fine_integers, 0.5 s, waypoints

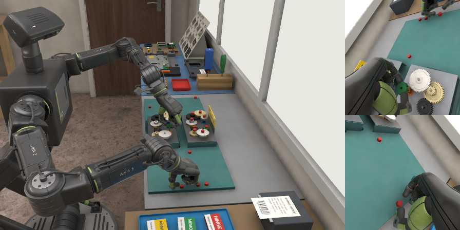R 523 -330 22, -1 0 -100, 87 49 0, 12, tips 17 28 106, 18 66 108, 6 44 74, -10 40 66, -21 39 60. L 509 -40 68, 0 0 -100, -77 64 0, 11, tips 17 -28 107, 18 -63 108, 6 -44 66, -10 -41 59, -22 -40 53. Base. Camera 401 -1081 715, 10 87 -49, 99 -10 2
52297,-32986,2182,-15772,-27093,-15,1151,1711,2821,10608,1768,6575,10760,643,4367,7408,-976,3994,6612,-2121,3924,5988,50907,-4028,6777,-13295,28455,-41,1062,1735,-2801,10680,1793,-6346,10797,646,-4381,6595,-1009,-4144,5895,-2188,-4033,5346,0,0,0

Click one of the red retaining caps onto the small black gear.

52327,-32931,1011,-15768,-27098,-12,1172,1715,2817,10611,1768,6570,10761,637,4386,7333,-978,3994,6619,-2132,3935,5975,50933,-4030,5912,-13294,28457,-41,783,1724,-2963,10587,1860,-5952,10608,643,-4433,6541,-1030,-4214,5855,-2159,-4033,5351,6,23,1
